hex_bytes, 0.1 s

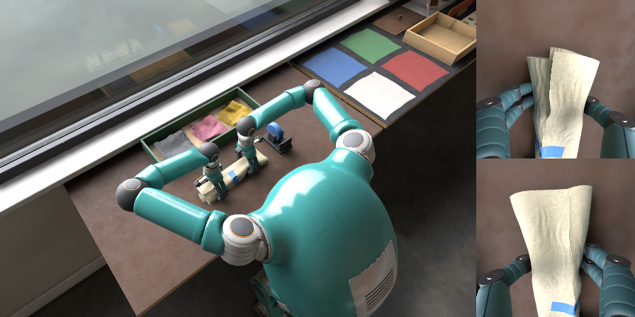R 13 1103 797, 0 100 -1, 65 -1 -76, 50, tips 0 -34 144, 12 34 146, -12 33 146. L -112 1102 681, 2 100 0, -65 1 76, 64, tips 0 40 145, 12 -42 146, -12 -40 146. Base. Camera 1119, -2 80 60, 100 2 0

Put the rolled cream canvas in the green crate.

800800800800800800A408007DB80980081D80E80081E805800800800800800800A3A800800800800800800800800800800800800
